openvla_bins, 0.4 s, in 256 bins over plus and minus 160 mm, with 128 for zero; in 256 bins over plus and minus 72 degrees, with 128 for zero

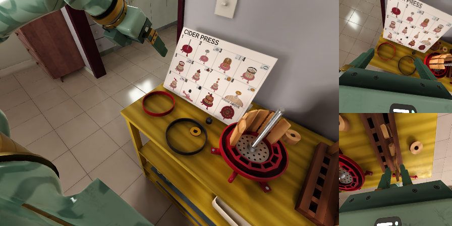R 477 176 338, -1 66 75, 73 52 -44, 26. L -66 -181 424, 36 11 93, 83 42 -37, 110. Base. Camera 1331, 0 -66 -75

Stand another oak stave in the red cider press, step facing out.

128 135 135 128 128 128 61 128 128 128 128 128 128 255 128 128 128
